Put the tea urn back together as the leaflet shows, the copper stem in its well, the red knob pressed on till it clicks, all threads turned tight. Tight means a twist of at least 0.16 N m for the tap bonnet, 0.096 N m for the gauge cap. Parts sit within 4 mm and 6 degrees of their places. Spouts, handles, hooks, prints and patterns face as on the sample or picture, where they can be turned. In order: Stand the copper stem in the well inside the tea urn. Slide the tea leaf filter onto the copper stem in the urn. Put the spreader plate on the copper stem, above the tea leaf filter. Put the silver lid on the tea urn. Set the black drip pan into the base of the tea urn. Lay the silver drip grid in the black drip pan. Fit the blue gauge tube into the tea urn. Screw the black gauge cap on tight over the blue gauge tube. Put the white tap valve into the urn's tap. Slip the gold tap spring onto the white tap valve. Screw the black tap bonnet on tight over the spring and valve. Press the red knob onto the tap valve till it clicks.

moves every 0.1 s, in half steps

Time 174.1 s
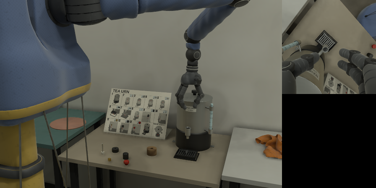C515 R561620648496600497406495467043t500466677i515533678m485532678e588480558

R409548482501488501500e494528525
R409550484500486500500e493534528
R408550487501486499500e490536534
R407552486501488499500e490538534
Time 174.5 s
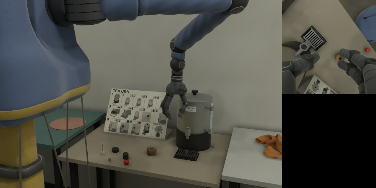C515 R541631645497600497409496458043t500466677i515533678m485532678e586487564

R408546487503488500500e488532536
R409550484501488499500
R408548490501488499500
R408550490501486499500
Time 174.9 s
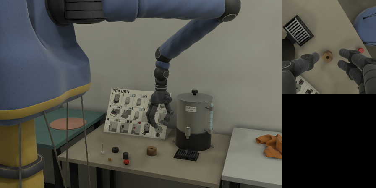C515 R522643643498600498414497450043t500466677i515533678m485532678e582494575

R410550492503486500500e474542549
R407550491503488500500
R408550493501488499500
R408550493501486499500
